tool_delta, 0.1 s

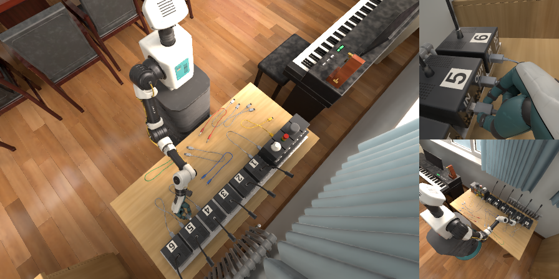R -121 1148 -12, 48 71 -51, -73 0 -68, 5, tips 15 32 124, 16 59 126, 7 45 63, -10 43 56, -22 42 51. Base. Camera 1199, 0 94 35, 100 0 0

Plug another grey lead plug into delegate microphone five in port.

R505499504498500507495t503525490i505475488m500500500r500500501l501500500 B500500500
